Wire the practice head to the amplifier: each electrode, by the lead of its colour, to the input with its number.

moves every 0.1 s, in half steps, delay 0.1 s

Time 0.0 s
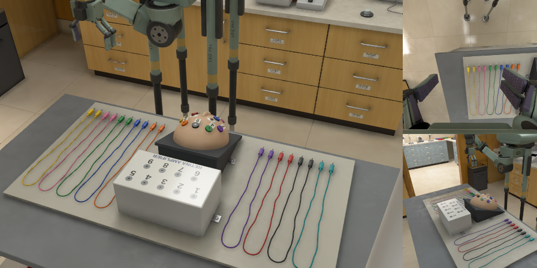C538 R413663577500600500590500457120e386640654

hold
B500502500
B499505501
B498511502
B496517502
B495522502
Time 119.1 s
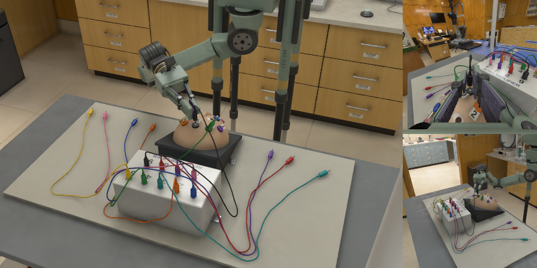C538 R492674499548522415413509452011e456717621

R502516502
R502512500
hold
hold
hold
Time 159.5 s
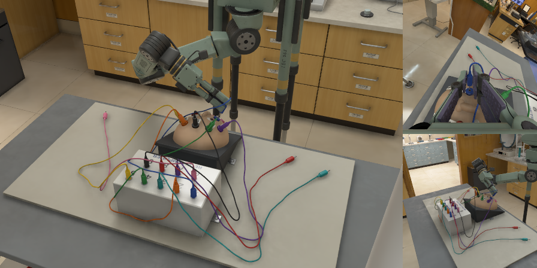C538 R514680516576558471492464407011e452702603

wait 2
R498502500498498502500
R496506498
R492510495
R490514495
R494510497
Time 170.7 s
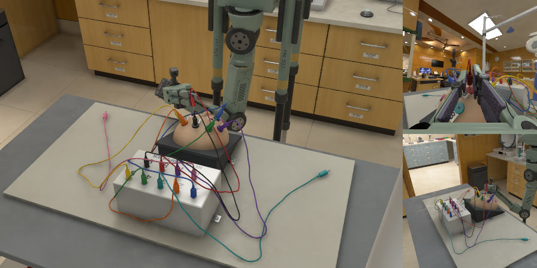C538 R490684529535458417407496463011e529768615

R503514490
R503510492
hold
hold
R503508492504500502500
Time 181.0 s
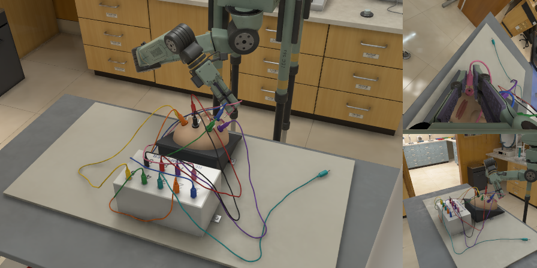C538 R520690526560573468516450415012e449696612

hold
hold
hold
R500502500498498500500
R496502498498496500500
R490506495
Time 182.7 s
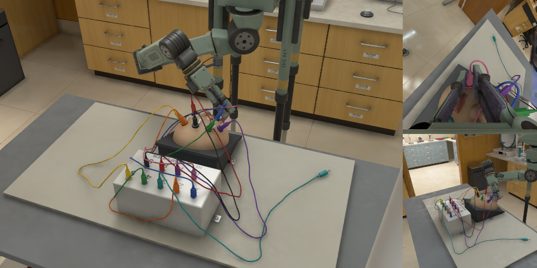C538 R517693524560573468517449416012e450699612

R494504497500502502510
R500500500500500500506
R502500502
R504496502
R498492504
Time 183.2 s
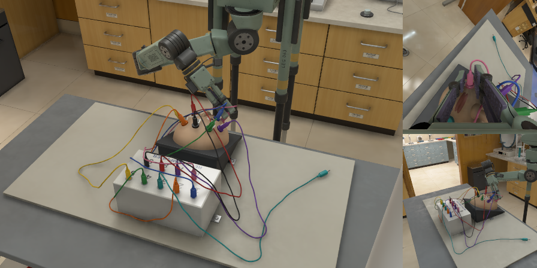C538 R517693524560573468517449416019e450699612

R489484507
R484470514
R486454519502502500500
R494438519510516497500
R504426517519532496500e489416511
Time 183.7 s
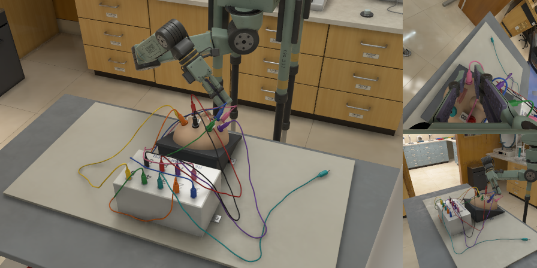C538 R514685527560573467515450415019e449695614

R515422506529550493500e491388509
R527426495537562490500e497374506
R540444484539566488500
R551460475540568486500
R564476465542570484500
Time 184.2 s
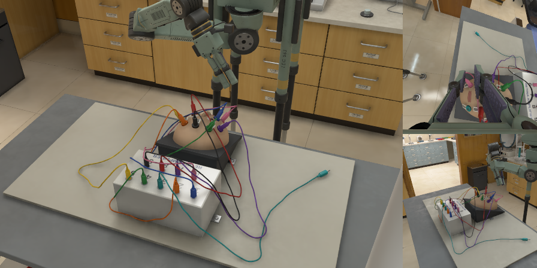C538 R521667527547580463465479409019e448666615

R569492455544572485500
R570510445544574485500e541424420
R571526437544574485500e537476381
R569542433546574487500e539510361
R565552433545574491500e547520364
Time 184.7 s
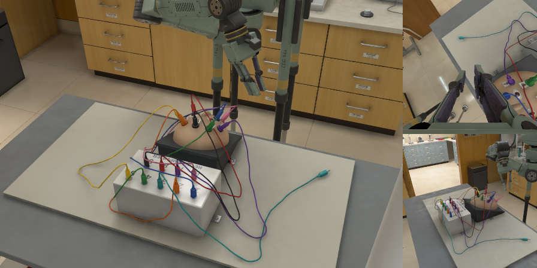C538 R540668512536589471415518451019e458642596

R567558433545574493500e559512376
R569562435543572496500e570506387
R571564437542574500500e580516388
R573566439542576504500e589516397
R574568444539576508500e598502412
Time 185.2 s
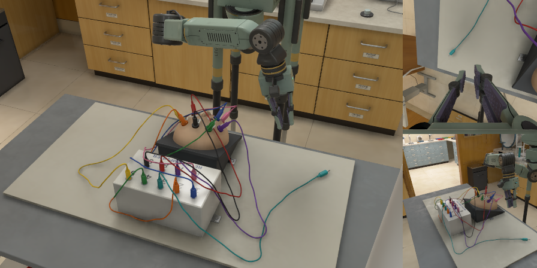C538 R558684495525596489407527526018e475645562

R572564447535576510500e600496426
R567562453529572511500e597504436
R559560460525562511500
R550556469517544508500
R539550476510528505500
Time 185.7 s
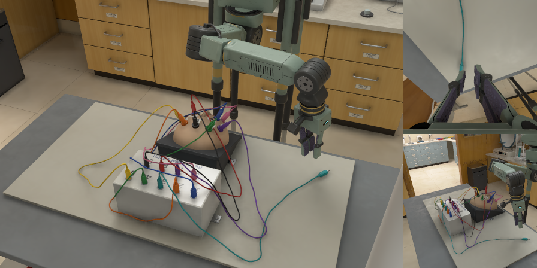C538 R576700482515599506441504581018e501646542

R526544485504514502500
R515536492
R507526495
R502518498
hold
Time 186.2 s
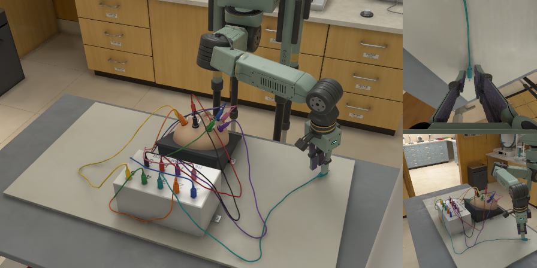C538 R582710479513599508448500586019e509651537

R500502500
hold
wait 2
R500508500
R500516500
R500522498
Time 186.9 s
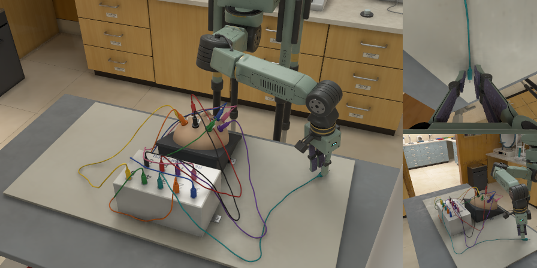C538 R582711479514599508448500586019e509652537

R500522500
R500518500
R500514500
hold
hold
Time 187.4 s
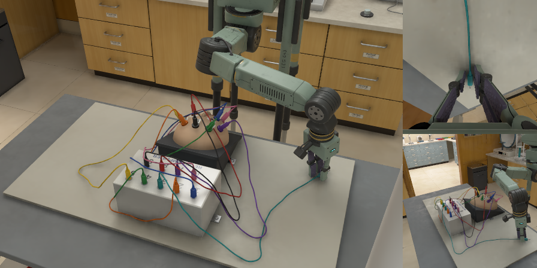C538 R582716479514599508448500586018e508654537

R500502500500500500482
hold
hold
hold
hold
hold
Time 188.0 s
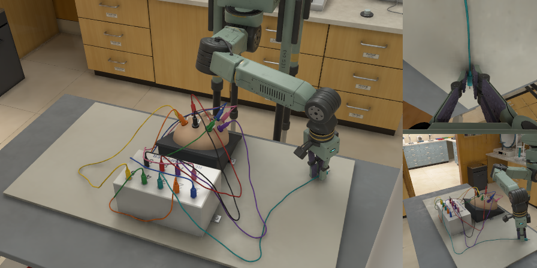C538 R582716479513599508448500586012e508654537

hold
hold
hold
hold
R500492502
R496482502
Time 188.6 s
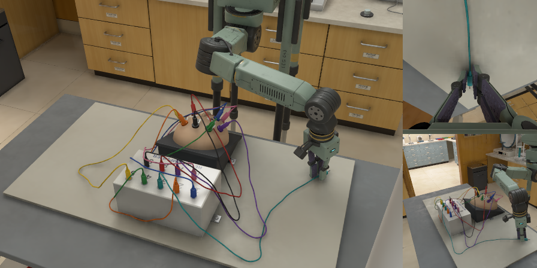C538 R582716479514599508448500586011e508654537

R485464504500498500500
R475450509500494500500
R460438516500478498500
R448430519500458496500
R441430522499436494500
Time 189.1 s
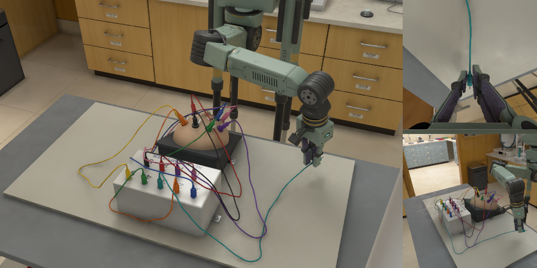C538 R575703481514599509439501579011e504649540

R437434521497418494500
R439442522497412494500
R437446523497410492500
R431446525495408491500
R427448526493412491500
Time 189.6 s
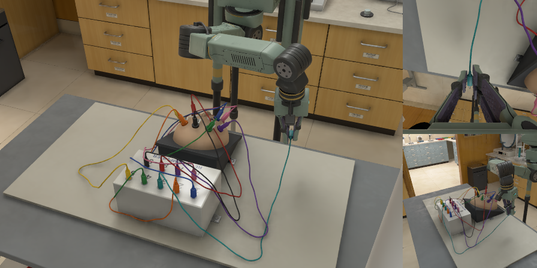C538 R558686488511598515401510513011e495647545

R420448530491412491500
R410448535489408489500e441492548
R401454538485410486500e434490557
R395462541483414486500e426490575
R388470546480414484500e420500586
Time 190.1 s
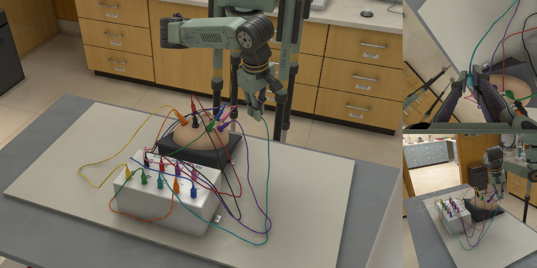C538 R534673497511599511426515435011e480645557

R388476550478418480500e421506596
R392482555476422477500e424508609
R395488559473426473500e429516617
R407492564471430469500e438530614
R418494568471436467500e450530615
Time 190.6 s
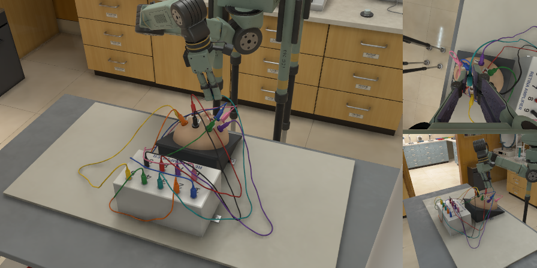C538 R505668512527596499490502400011e459647585

R434494571470442463500e461538604
R448494575470448461500e468552589
R458496574470452457500e474568576
R468498571473456455500e481568562
R479502568473460453500e486580553
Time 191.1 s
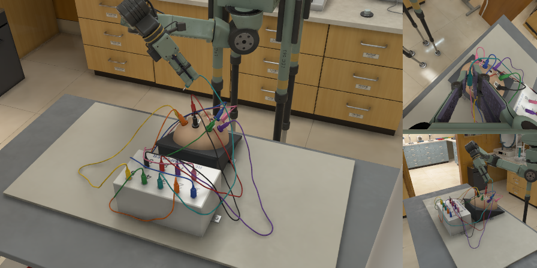C538 R490666532561579495533468411011e449660612

R485506565475464451500e491598531
R492518555477468449500e498610520
R495528546481472452500
R501538530483476456500
R502550514484480458500
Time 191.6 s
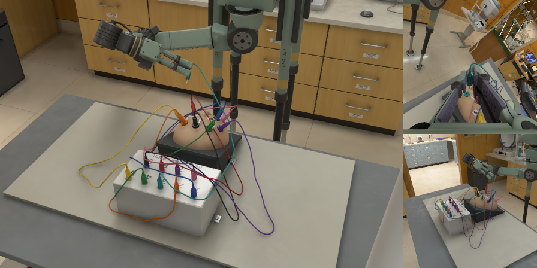C538 R487670547590544502534434433011e447686622

R507560491488484461500
R511568475488484461500e525590469
R512564465491488471500
R510550463496494483500
R510538467497498492500
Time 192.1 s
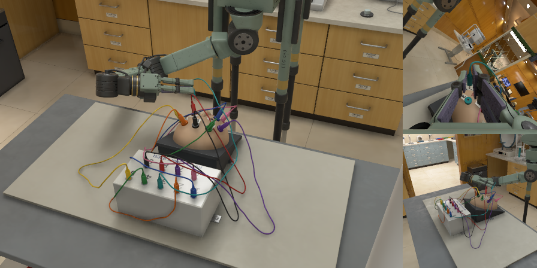C538 R489686542598513512517419445011e453711616

R507526473
R504516480
R503510486
R501506492
hold
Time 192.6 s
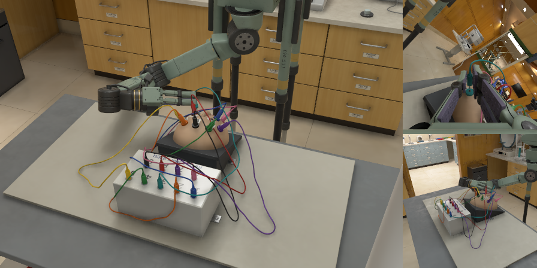C538 R490692537599510512516418446011e455715610

hold
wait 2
R500502498
R501504494498498498500
R503508488
R503510486498500500500
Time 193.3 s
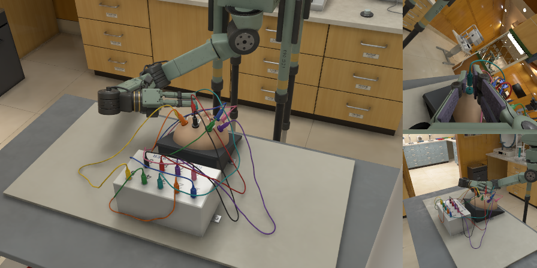C538 R490693535599510513515417446011e456716610

R503508490
hold
hold
R503506492
R503510488502502502500
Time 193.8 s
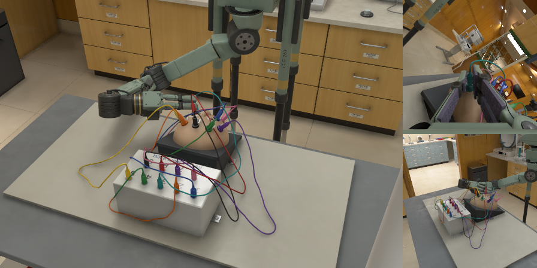C538 R490694534599510513515417447011e456716608

R504514482502504502500
R506518479
R506516481502504504500
hold
R503512486
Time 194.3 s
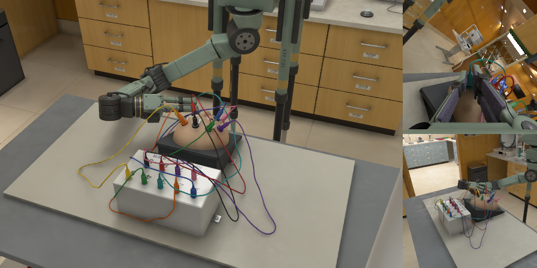C538 R491695533599510513515417447011e457716606

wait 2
R503506494502502502510
R500502500500500500507
R500498502
R497494506
R486496502e494486503
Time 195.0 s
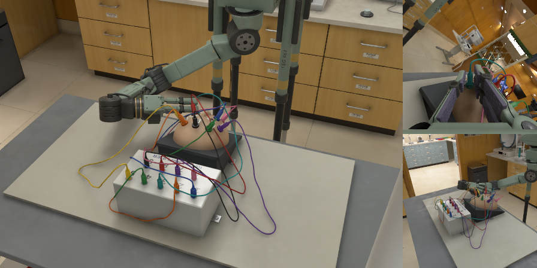C538 R491695532599509514515417447018e457717606

R472494499500502502500
R464484502501506510500
R463472506502510522500e472436519
R471462507502516536500e464408536
R483456506501520548527e469404545
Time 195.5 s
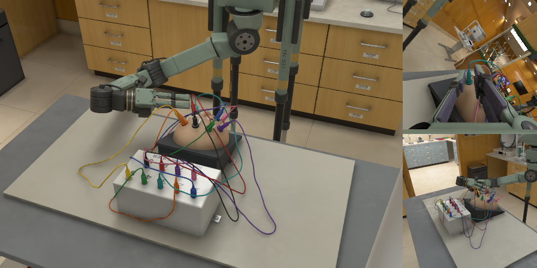C538 R484691533598518509520419445018e453708609

R494448503498520554500e476402536
R498438500494520554500e483400528
R500426498488520553500e491400531
R498422502483520550500e496404538
R497430514481520546500
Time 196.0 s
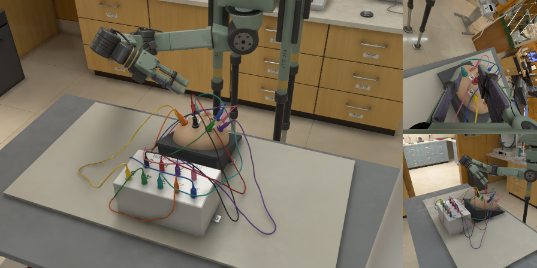C538 R481676534578561491546433442038e447681618

R493442523482520540500
R487456525487514525500
R484468520495506512500
R487478511
R494484503
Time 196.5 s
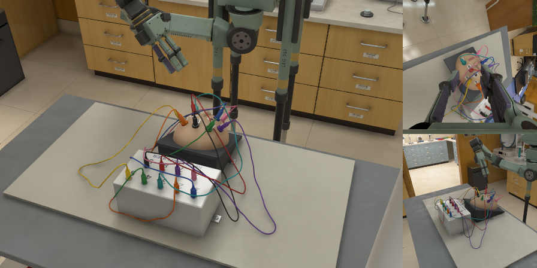C538 R479661539554580472557441442045e448666629

hold
hold
hold
hold
hold
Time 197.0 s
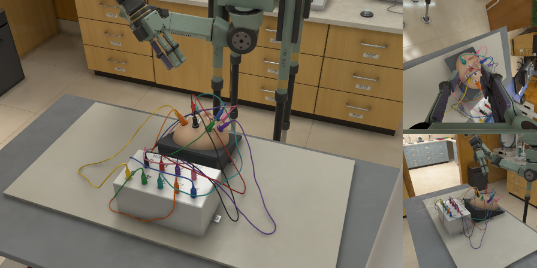C538 R478659539554579472557441443045e448665629

hold
hold
hold
hold
hold
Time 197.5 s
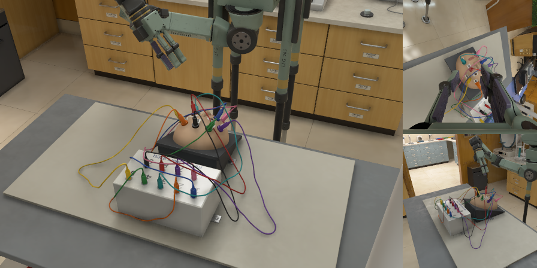C538 R478659539554579472557441443045e448665629

done
